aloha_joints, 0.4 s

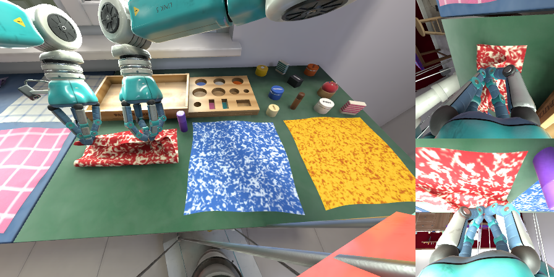R joints 64 1 -69 42 -84 90 19, 375 28 840, -57 17 -80, -75 -51 43, 0, tips 0 -7 123, 9 0 118, 0 6 123, -11 0 123. L joints 68 15 -86 40 -82 99 64, 430 170 832, -56 18 -81, 76 49 -42, 3, tips 0 10 120, 4 0 127, 0 -6 128, -2 0 124. Torso joints 521. Base. Head -22 55. Camera 143 -27 1104, 53 -21 -82, -37 -93 0
[1.191, 0.264, -1.494, 0.705, -1.437, 1.729, 1.119, 0.02, 0.000, 0.010, 0.120, 0.004, 0.000, 0.127, 0.000, -0.006, 0.128, -0.002, 0.000, 0.124, 1.115, 0.022, -1.199, 0.725, -1.458, 1.570, 0.337, 0.00, 0.000, -0.007, 0.123, 0.009, 0.000, 0.118, 0.000, 0.006, 0.123, -0.011, 0.000, 0.123, 0.521, 0.000, 0.000, 0.000, -0.384, 0.961]

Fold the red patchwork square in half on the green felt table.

[1.200, 0.102, -1.514, 0.371, -1.442, 1.791, 0.947, 0.00, 0.000, -0.016, 0.098, -0.049, 0.000, 0.066, 0.000, 0.048, 0.066, 0.039, 0.000, 0.071, 1.142, -0.062, -1.179, 0.498, -1.422, 1.619, 0.199, 0.00, 0.000, 0.026, 0.092, -0.022, 0.000, 0.087, 0.000, -0.036, 0.073, 0.030, 0.000, 0.078, 0.521, 0.000, 0.000, 0.000, -0.385, 0.958]
